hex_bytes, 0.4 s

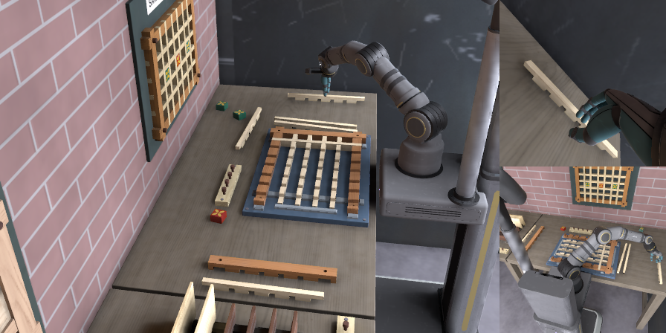R 279 1028 2150, 1 100 0, 17 0 99, 20, tips 12 23 105, 17 55 105, 3 56 105. Base. Camera 1072, -1 54 84, 100 2 0

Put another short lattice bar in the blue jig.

7FA92C845800800800BFD800800800800800800800800800800800800
